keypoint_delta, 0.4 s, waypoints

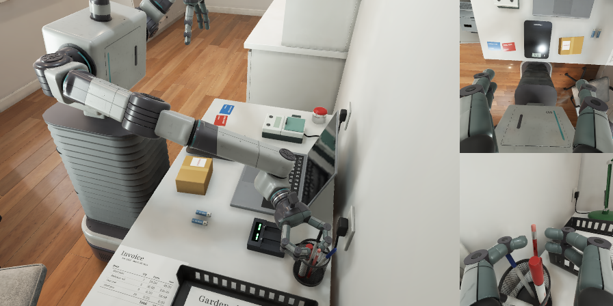R 199 632 403, 36 9 -93, -93 8 -35, 24, tips 0 -22 130, 12 20 131, -12 20 131. L -107 330 1011, 0 100 0, -28 0 -96, 126, tips 0 75 145, 12 -74 147, -12 -74 147. Camera 1545, 0 64 77, 100 0 0

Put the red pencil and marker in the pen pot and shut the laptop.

R497492510509498504489500496t500493500i500508500m500508500 L500500500
